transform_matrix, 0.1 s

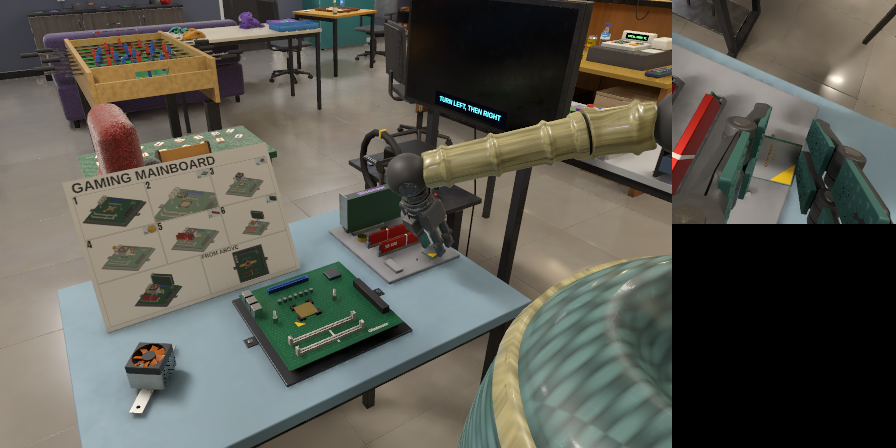R 735 -404 55, 8 -49 -87, -99 -14 -2, 33. Base. Camera 15 281 651, 75 -44 -49, -51 -86 -1
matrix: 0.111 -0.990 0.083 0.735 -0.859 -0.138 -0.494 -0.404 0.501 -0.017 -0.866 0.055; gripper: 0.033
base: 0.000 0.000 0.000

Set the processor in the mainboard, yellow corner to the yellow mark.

matrix: 0.094 -0.987 0.133 0.724 -0.895 -0.142 -0.423 -0.382 0.437 -0.079 -0.896 0.076; gripper: 0.031
